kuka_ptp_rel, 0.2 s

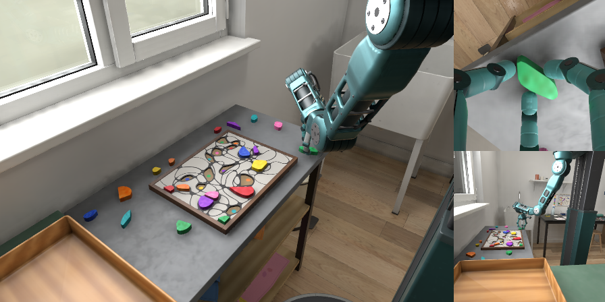R joints 45 21 80 -40 -108 -85, 315 -329 801, 0 1 -100, 86 50 1, 35, tips 0 -25 152, 22 13 152, -22 13 152. Torso joints 692. Base. Camera -17 576 1447, 49 -65 -58, -80 -60 -1

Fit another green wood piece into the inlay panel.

PTP_REL {A1 -0.02, A2 -0.02, A3 -0.43, A4 0.10, A5 0.34, A6 0.32}
GRIP(31.0)
SET_thumb({thumb_x 0.0, thumb_y 0.1, thumb_z 0.8})
SET_index({index_x 0.7, index_y 1.3, index_z 0.9})
SET_middle({middle_x -1.6, middle_y 0.2, middle_z 0.9})
